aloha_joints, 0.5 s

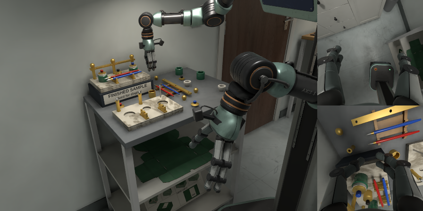R joints 12 47 75 46 -91 -112, 450 -553 124, 0 1 -100, -19 98 1, 26, tips 0 -22 145, 12 21 147, -12 21 147. L joints -13 2 125 1 -87 91, 431 240 142, 42 0 -91, 0 -100 0, 126, tips 0 75 145, 12 -74 147, -12 -74 147. Torso joints 882. Base. Camera 584 670 534, -12 -88 -46, -98 17 -6
[-0.225, 0.027, 2.185, 0.025, -1.525, 1.586, 1.00, 0.000, 0.075, 0.145, 0.012, -0.074, 0.147, -0.012, -0.074, 0.147, 0.205, 0.821, 1.302, 0.809, -1.591, -1.958, 0.21, 0.000, -0.022, 0.145, 0.012, 0.021, 0.147, -0.012, 0.021, 0.147, 0.882, 0.000, 0.000, 0.000]

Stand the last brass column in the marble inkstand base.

[-0.227, 0.028, 2.187, 0.026, -1.525, 1.588, 1.00, 0.000, 0.075, 0.145, 0.012, -0.074, 0.147, -0.012, -0.074, 0.147, 0.436, 0.760, 0.806, 0.683, -1.415, -2.493, 0.21, 0.000, -0.022, 0.145, 0.012, 0.021, 0.147, -0.012, 0.021, 0.146, 0.882, 0.000, 0.000, 0.000]
